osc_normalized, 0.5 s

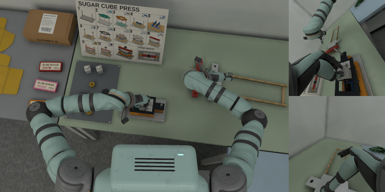R 556 -306 119, 56 -30 -77, -27 -95 17, 81, tips 12 -17 100, 17 93 103, 3 96 102. L 381 43 126, 1 -1 -100, -42 91 -2, 6, tips 13 -28 105, 20 -46 106, 5 -48 106. Base. Camera 83 21 1234, 29 1 -96, 4 -100 0

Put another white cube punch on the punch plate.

[0.000, 0.000, 0.000, 0.000, 0.000, 0.000, -1.00, 0.000, 0.000, 0.000, 0.000, 0.000, 0.000, 0.000, 0.000, 0.000, -0.001, -0.001, -0.084, 0.000, 0.000, 0.000, 1.00, 0.000, 0.000, 0.000, 0.000, 0.000, 0.000, 0.000, 0.000, 0.000, 0.000, 0.000, 0.000]
